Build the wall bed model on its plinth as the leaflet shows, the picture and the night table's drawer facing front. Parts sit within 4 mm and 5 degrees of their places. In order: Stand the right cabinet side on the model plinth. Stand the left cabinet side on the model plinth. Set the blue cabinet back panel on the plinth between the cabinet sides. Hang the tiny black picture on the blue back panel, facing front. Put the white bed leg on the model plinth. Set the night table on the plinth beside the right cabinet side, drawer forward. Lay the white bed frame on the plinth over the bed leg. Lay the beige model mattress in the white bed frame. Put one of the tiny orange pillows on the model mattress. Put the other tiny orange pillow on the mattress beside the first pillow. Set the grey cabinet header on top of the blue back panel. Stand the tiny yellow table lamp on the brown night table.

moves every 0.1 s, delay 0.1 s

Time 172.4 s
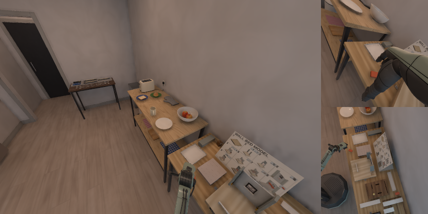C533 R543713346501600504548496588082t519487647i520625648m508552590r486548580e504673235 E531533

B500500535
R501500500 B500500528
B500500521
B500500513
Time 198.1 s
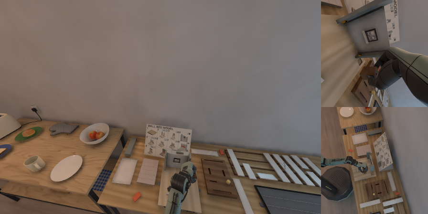C533 R554700338561579497506500600017t520531648i520581650m508554575r486552567e490673232 E470533

R506534502500505500500
R503528502
R501523502
R499514500
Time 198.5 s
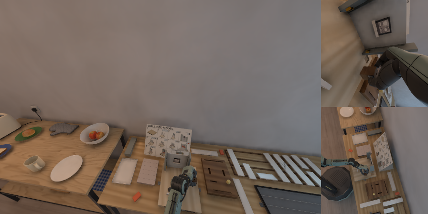C533 R557715338560579492512500599017t520531648i520581650m508554575r486552567e490673233 E470533

R499504500
hold
hold
R499505500501500500500
R498509499
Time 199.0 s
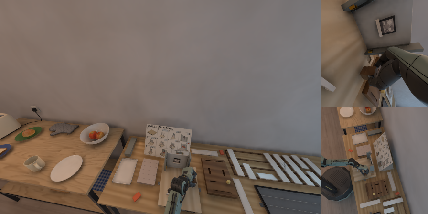C533 R557717339561579493512500599017t520531648i520581650m508554575r486552567e490673233 E470533

R498507499
Rt500512497i502486496
R500500500500501500500t500504499i501495499
R500500500t500499500i500501500
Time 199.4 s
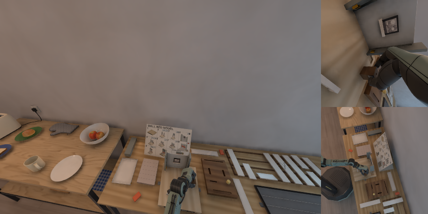C533 R556719338561579494512499599017t519531648i520581650m508554575r486552567e490673232 E470533

hold
Ri500501500
Rt500499500i500501500
Rt500497500i499503500
